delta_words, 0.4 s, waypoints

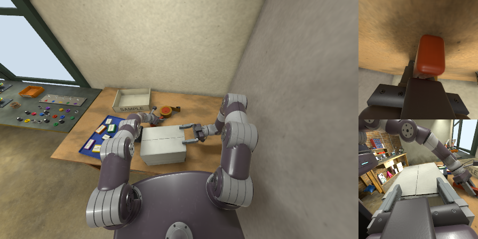R 20 652 374, -99 4 -16, -16 0 99, 94. L -157 840 629, 48 74 47, -70 0 71, 26. Base. Camera 860, 0 80 60, 100 0 0

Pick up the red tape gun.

R down 6 tipright 1 L up 7 tipaway 0 close 26 B500500500
